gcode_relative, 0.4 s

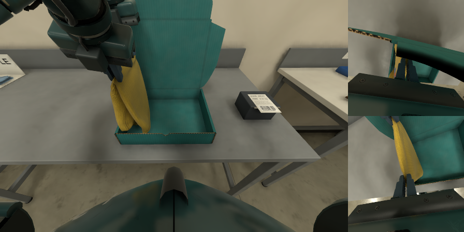R 390 143 240, 48 15 -86, 1 -99 -17, 6. L 553 147 246, 11 -11 -99, 1 -99 11, 6. Base. Head 0 45. Camera 111 0 380, 71 0 -71, 0 -100 0

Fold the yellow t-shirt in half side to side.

T1 G91 G1 X0.3 Y12.9 Z9.1 A0.0 B0.0 C0.0 S5.2
T2 G91 G1 X-0.6 Y12.8 Z9.3 A0.0 B0.0 C0.0 S5.7
